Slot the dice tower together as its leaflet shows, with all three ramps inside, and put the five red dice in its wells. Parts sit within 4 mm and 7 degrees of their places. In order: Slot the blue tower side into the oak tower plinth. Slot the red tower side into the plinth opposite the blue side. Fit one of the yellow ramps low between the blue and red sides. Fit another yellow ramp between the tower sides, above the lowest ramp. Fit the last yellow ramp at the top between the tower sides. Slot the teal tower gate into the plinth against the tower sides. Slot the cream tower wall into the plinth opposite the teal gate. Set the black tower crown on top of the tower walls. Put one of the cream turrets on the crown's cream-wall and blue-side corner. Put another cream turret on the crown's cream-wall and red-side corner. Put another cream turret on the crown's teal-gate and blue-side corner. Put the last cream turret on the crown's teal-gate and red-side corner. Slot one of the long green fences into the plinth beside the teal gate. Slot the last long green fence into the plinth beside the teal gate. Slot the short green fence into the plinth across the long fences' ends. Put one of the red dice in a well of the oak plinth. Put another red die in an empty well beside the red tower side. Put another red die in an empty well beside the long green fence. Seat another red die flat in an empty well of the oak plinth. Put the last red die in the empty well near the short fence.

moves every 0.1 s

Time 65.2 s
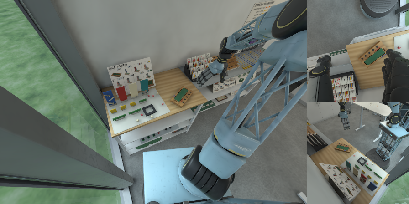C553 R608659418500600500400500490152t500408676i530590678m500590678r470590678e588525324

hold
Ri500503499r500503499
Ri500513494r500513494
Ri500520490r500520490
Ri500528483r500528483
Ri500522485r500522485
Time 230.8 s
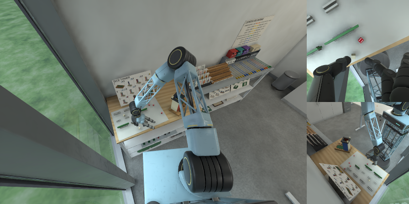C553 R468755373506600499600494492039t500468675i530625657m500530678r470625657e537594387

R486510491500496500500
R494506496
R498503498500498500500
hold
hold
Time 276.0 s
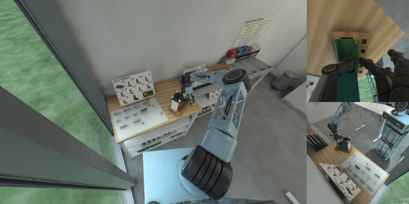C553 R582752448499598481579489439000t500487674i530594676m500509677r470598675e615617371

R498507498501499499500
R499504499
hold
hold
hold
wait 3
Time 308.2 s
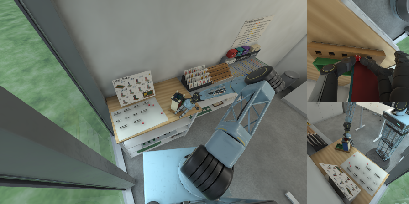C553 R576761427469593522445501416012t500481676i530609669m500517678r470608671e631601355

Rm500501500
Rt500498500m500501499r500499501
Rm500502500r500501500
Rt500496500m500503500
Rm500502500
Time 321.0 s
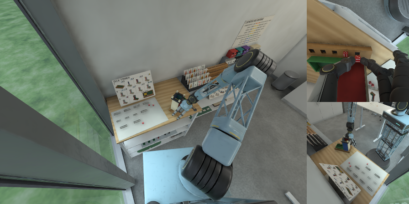C553 R569757418478595520439502421012t500481676i530606671m500516678r470607670e613586364

R500504501
hold
hold
hold
hold
hold
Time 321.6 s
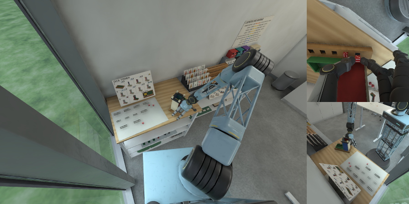C553 R569758419478595520439502421012t500481676i530606671m500516678r470607670e612586365

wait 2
R500504500
R500508501
R499508501
R500505500
hold
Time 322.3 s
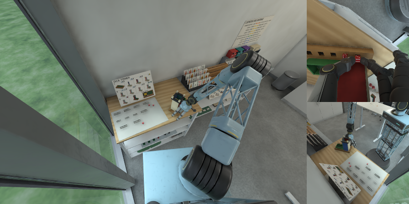C553 R569760419478595520439502421012t500481676i530606671m500516678r470607670e611588366

R500501500
R500500500
R500500499
R500500498
R500500499
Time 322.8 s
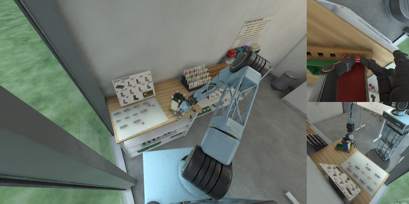C553 R569761419478595520439502421012t500481676i530606671m500516678r470607670e610588367

R500501500
R500502500
hold
hold
hold
hold
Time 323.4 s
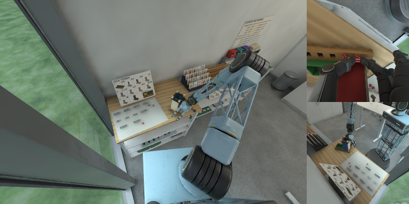C553 R569761419478595520439502421012t500481676i530606671m500516678r470607670e610588367

R500501499
hold
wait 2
Rt500502499m500498499r500499500
Rt500499500m500499500r500501500
R501501500m500501500r500501500
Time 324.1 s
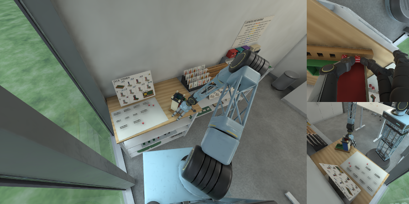C553 R569761419478595520439503421013t500480676i530606671m500516678r470608670e609588367

Rt500499500
Rt500499500m500502500
Rt500498500m500502500r500499500
Rt500497500m500503500
Rm500503500
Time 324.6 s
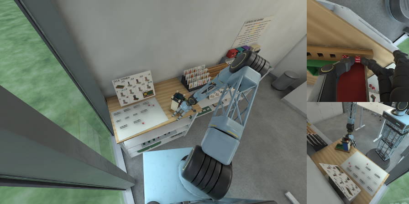C553 R570761419478595520439503421016t500479675i530606671m500518677r470606671e610588367

R500497500t500497500m500503500
R500490500m500503501
R500484500i500505497r500505497
R499483500t500500501i500512492r500511492
R500489500i500514490r500514490
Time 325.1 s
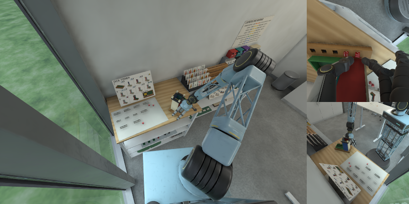C553 R570755419478596520439503421022t500476676i530613666m500521678r470613666e612585364

Rt500501500i500512491r500512491
R500499500i500508493r500508494
Rr500504496
Ri500502498r500502498
R500499499t500498500m500502500r500502498
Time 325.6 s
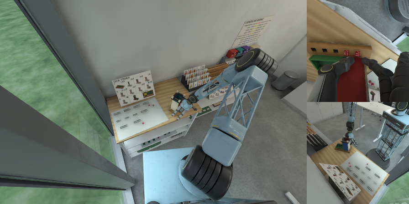C553 R570755419478595520439502421021t500477676i530620661m500521678r470621660e613584363

R501492497t500494500i500503497m500505500r500503497
R502483494t500491500i500505496m500508500r500505496
R504470489t500492500m500508500
R504460484m500505500r500503497
R502448481
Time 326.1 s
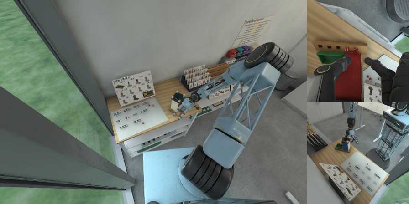C553 R571742413478596520439503421038t500468676i530623659m500530678r470625657e615575357

R500441480
R494437483
R487437487499498500500
R477444495498490499500
R469453503497480498500
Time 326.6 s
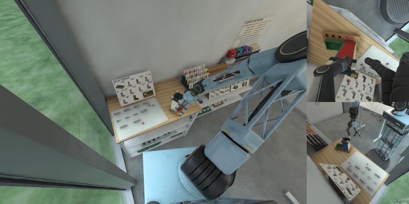C553 R565712408479596518446503416039t500468676i530623658m500530678r470625657e621555337

R462467513496471496500
R456479520495465495500
R449493525496463494500
R446503527497463494500
R445513528498463494500
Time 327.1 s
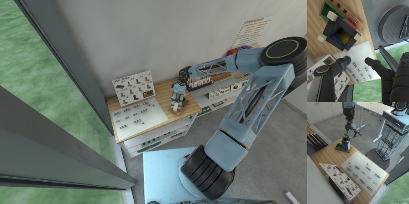C553 R542705417483599500504500400039t500468676i530623658m500530678r470625657e619566348

R444520529499463493500
R445527529501464493500
R446532527502464493500
R449537525503464493500
R450540524504463493500
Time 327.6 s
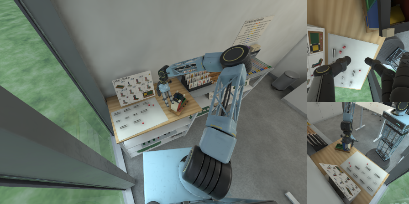C553 R516721431497600494563497422039t500468676i530623658m500530678r470625657e597586373

R451542522505463494500
R453545519506464495500
R458547516507464496500
R461548513508464496500
R468547509508465497500
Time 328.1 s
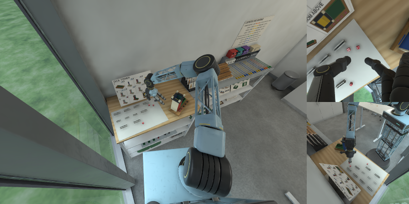C553 R494744439506600504597495475039t500468676i530623658m500530678r470625657e573606387

R473543506508468498500
R483536504507473499500
R489528502506478500500
R495519500504484500500
R498511500503490501500
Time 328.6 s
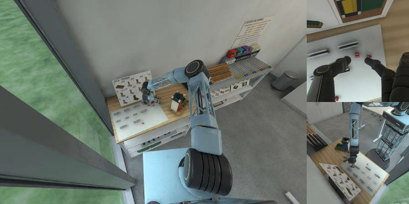C553 R487758441504599515599493515039t500468676i530623658m500530678r470625657e564616390

R501505500
R501502500501499501500
R501501500500500500500
R500500500
hold
hold
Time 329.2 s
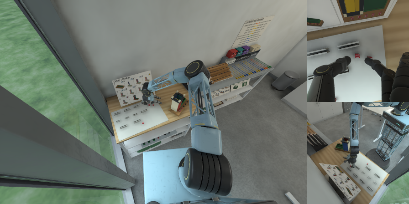C553 R487759441503599516598494517039t500468676i530623658m500530678r470625657e564617390

hold
R500505501t500503500i500501499m500496500
R500510501501500500500t500507500m500493500
R500514500t500510500m500490500
R500514500t500512500i500502498m500489500
R500511500t500501500m500497499
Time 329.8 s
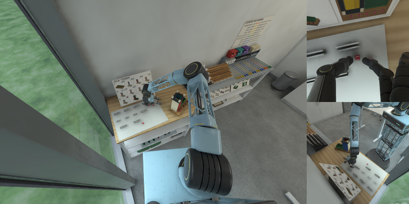C553 R487764441504599516598494517022t500476676i530622659m500521678r470625657e563620390

R500507500t500504499i500499500m500493498r500495505
Rt500502500i500503497m500498500r500500501
Rt500505500m500497501
R500500500m500498501r500502498
Rt500501500i500504496m500498500
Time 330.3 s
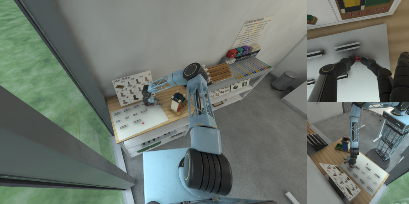C553 R487766441503599516598494517013t500480676i530621660m500517678r470623658e563621391

Rt500502499i500500499m500494498r500498502
Ri500497502r500496504
Rt500504499i500497503m500493498r500494505
Ri500499501m500494498r500494504
Ri500500499r500496503
